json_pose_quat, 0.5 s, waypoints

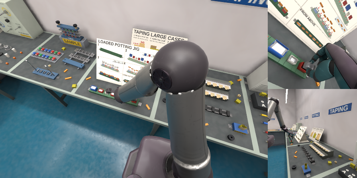R 360 302 69, 0 -17 -99, 100 1 0, 6, tips 15 31 124, 16 61 125, 7 44 68, -10 41 61, -22 40 56. Base. Head 20 57. Camera 7 180 742, 52 18 -84, 34 -94 0
{"arm": {"position": [0.360, 0.302, 0.069], "rotation": [0.060, 0.701, 0.708, -0.060], "gripper": 0.006, "thumb": [0.015, 0.031, 0.124], "index": [0.016, 0.061, 0.125], "middle": [0.007, 0.044, 0.068], "ring": [-0.010, 0.041, 0.061], "little": [-0.022, 0.040, 0.056]}, "base": [0.000, 0.000, 0.000], "head": [0.345, 0.990]}

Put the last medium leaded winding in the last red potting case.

{"arm": {"position": [0.360, 0.302, 0.057], "rotation": [0.017, 0.703, 0.710, -0.020], "gripper": 0.000, "thumb": [0.017, 0.037, 0.123], "index": [0.016, 0.055, 0.124], "little": [-0.021, 0.039, 0.056]}, "head": [0.343, 0.990]}
